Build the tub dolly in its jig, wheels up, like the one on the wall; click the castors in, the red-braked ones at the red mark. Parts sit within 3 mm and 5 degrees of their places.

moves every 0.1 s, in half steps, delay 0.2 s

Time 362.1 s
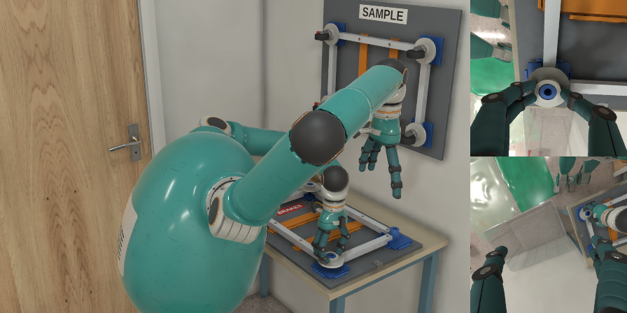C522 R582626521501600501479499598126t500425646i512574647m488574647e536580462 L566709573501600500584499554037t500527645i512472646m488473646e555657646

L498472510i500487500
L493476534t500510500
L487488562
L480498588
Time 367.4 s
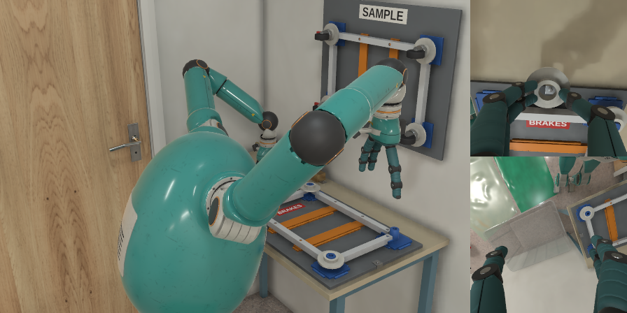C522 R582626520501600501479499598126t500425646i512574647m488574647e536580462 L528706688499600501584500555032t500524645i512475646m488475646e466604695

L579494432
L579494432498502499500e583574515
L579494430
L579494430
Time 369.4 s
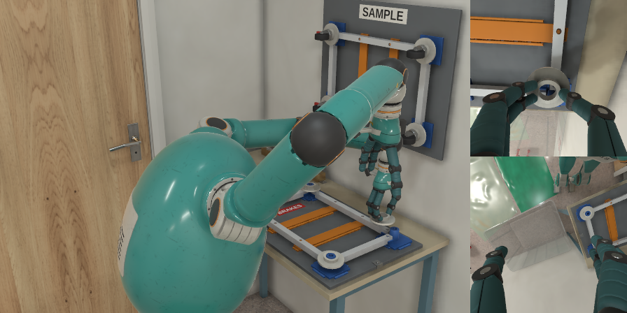C522 R582626521501600501479499598126t500425646i512574647m488574647e536581462 L614699614499600500584501554032t500524645i512475646m488475646e552647659

L515518487
L505514498
hold
L500500500
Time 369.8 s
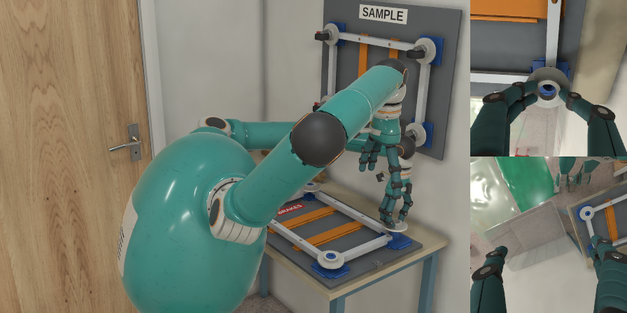C522 R582626521501600501479499598126t500425646i512574647m488574647e536581462 L620702608500600500584501554032t500524645i512475646m488475646e557646649

hold
hold
hold
L501510503501500498500
L500518504503500499500
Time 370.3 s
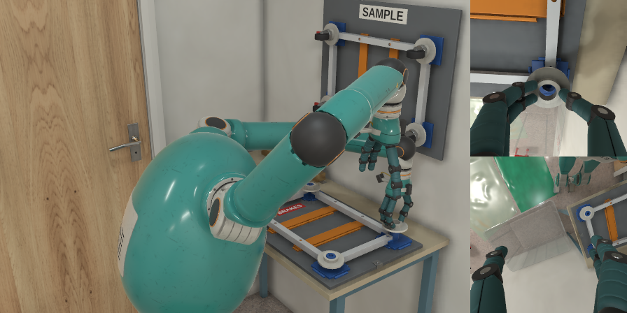C522 R582626521501600501479499598126t500425646i512574647m488574647e536581462 L620702608500600500584500554032t500524645i512475646m488475646e557647648

L500522504
L502520501
L500520500
L498518499
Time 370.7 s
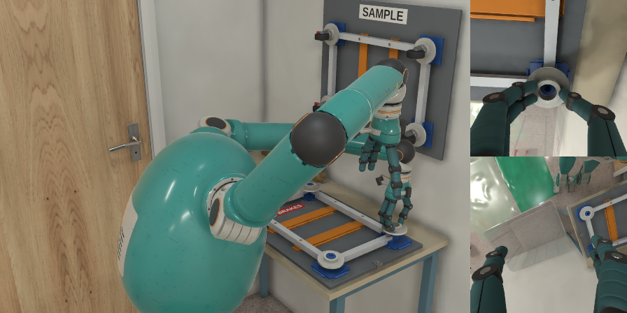C522 R582626521501600501479499598126t500425646i512574647m488574647e536581462 L620705609500600501584499554032t500524645i512475646m488475646e557648649

hold
hold
hold
hold
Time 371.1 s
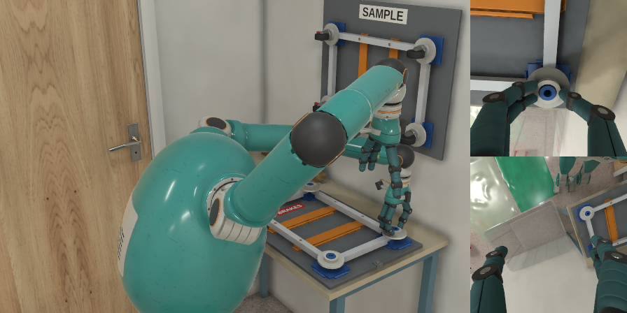C522 R582626521501600501479499598126t500425646i512574647m488574647e536581462 L620708609500600501584499554032t500525645i512475646m488475646e557650648

Lt500486495i500511497m500511497
Lt500495499i500504499m500504499
Lt500501500i500499500m500499500
Lt500502500i500498500m500498500
L502500501t500503500i500497500m500497500
L500498500t500504500i500496500m500496500
L499484502t500513500i500486500m500486500
L495470506501496498500t500516500i500484500m500484500
L479474521500486500500i500488500
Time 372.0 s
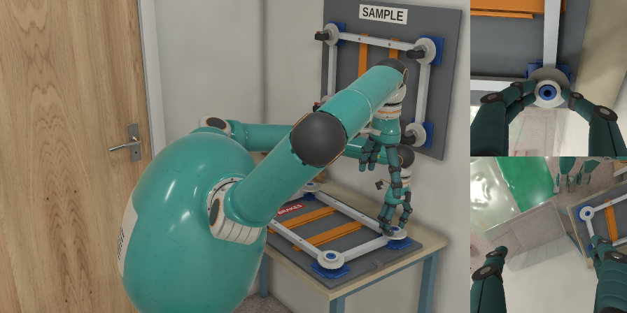C522 R582626521501600501479499598126t500425646i512574647m488574647e536581462 L620708609500600501584499554039t500528645i512472646m488472646e557650648

L463488538500476500500m500494500
L453498551500468500500t500502500
L445500559499464502500
L442502562499462502500
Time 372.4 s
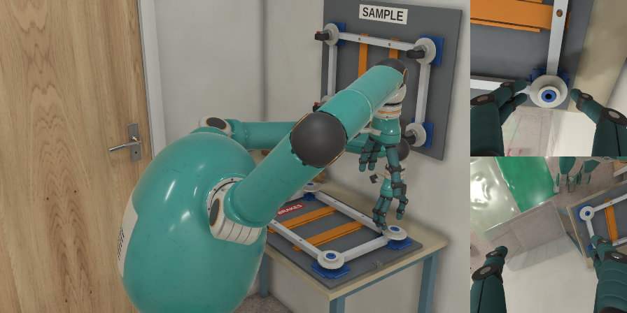C522 R582626520501600501479499598126t500425646i512574647m488574647e536581462 L615704614501600501578498562068t500543645i512458646m488458646e554648655

L442502562499462502500
L442502562499462502500
L441502563499462502500
L441504563500462500500
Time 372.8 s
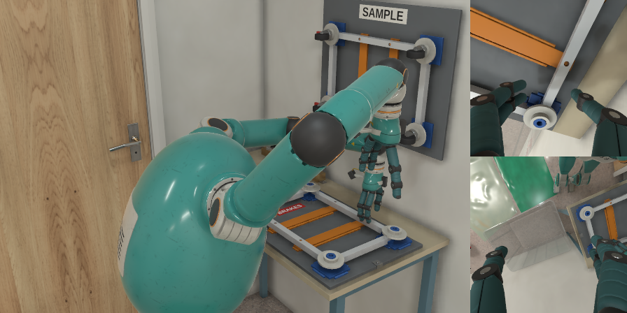C522 R582626521501600501479499598126t500425646i512574647m488574647e536581462 L603704626501600501558499581069t500544645i512458646m488457646e544649671

L442502562500462500500
L442502562499462502500
L443502560499462502500
L442504562501462503500e433478542
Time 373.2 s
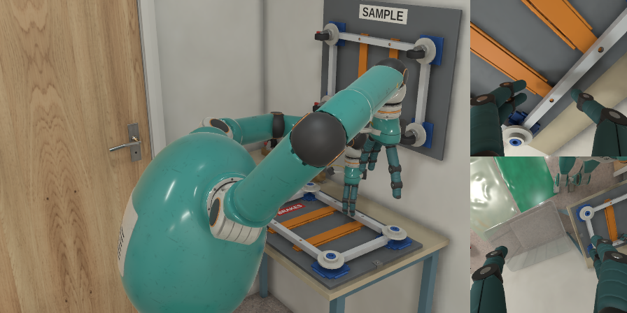C522 R582626521501600501479499598126t500425646i512574647m488574647e536581462 L590704640501600501532499595069t500544645i512458646m488457646e531649685

L442502562501462503500
L442502562500462500500
L442506562499462502500
L444502562500462500500
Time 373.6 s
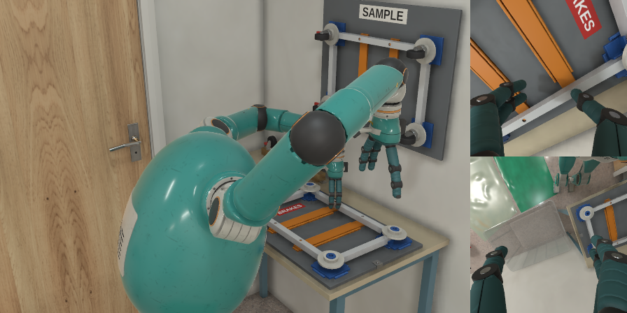C522 R582626521501600501479499598126t500425646i512574647m488574647e536580462 L577705654500600501504499600069t500544645i512458646m488457646e516645695

L442502562500462500500
L440502561499464502500
L442502562500464500500
L442502562500462500500
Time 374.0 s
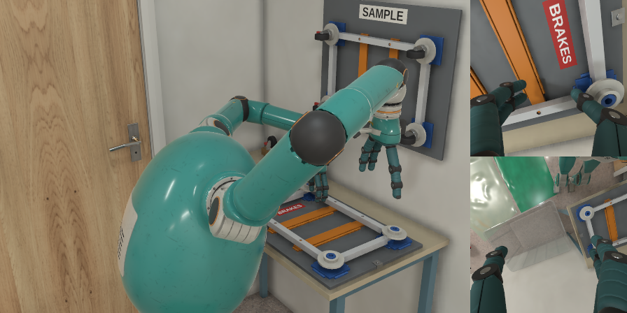C522 R582626521501600501479499598126t500425646i512574647m488574647e536580462 L564706667500600501475499597069t500544645i512458646m488457646e499638701

L442502562500462500500
L444502562500462500500
L442504562499462502500
L442504562499462502500
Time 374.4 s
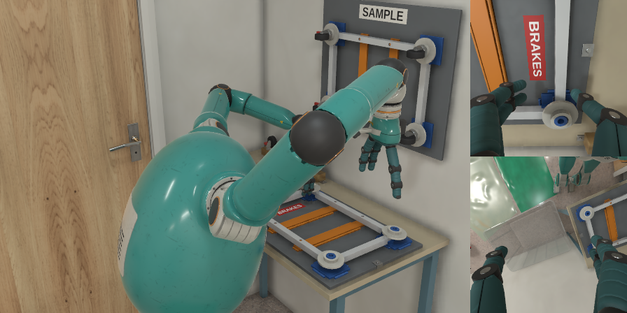C522 R582626521501600501479499598126t500425646i512574647m488574647e536580462 L552706680500600501449499586069t500544645i512458646m488457646e484627703

L441502563500462500500
L441502563500462500500
L442502562500462500500
L442502562500462500500
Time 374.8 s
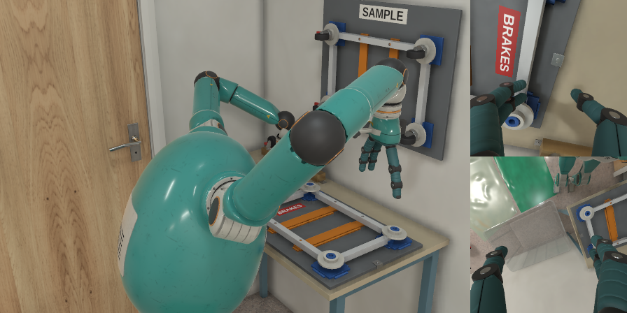C522 R582626521501600501479499598126t500425646i512574647m488574647e536580462 L539706694500600500427499568069t500544645i512458646m488457646e473614700

L442502562500462500500
L441502563502462501500e478476486
L441504563502462501500
L442504562500462500500
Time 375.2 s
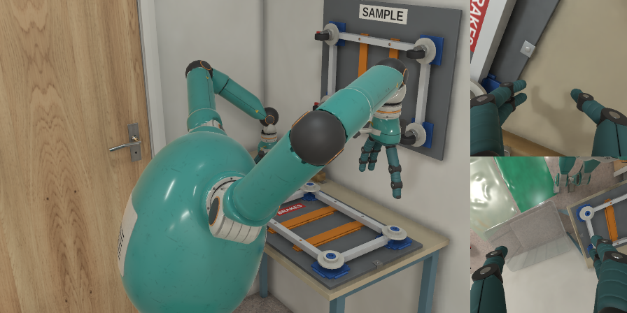C522 R582626521501600501479499598126t500425646i512574647m488574647e536580462 L526707707500600500410500544069t500544645i512458646m488457646e468604695

L440504561500462500500
L442502562500462500500
L442502562500462500500
L441502563500462500500
